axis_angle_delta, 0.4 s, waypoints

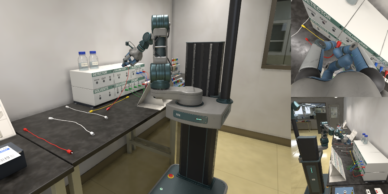R -59 -544 1090, 18 -68 -72, -97 1 -25, 0, tips 0 -26 160, 5 0 152, 0 -12 139, 23 0 98. Base. Camera 1006 338 1250, -80 -53 -29, -55 83 -2

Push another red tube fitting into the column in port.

position: -8.0 2.4 -5.0; rotation: 0.78 -0.63 0.05 0.7; thumb: 0.0 2.9 -1.5; index: -1.5 0.0 -1.1; middle: 0.0 0.7 0.6; ring: 0.0 0.0 0.0
base: 0.0 0.0 0.0
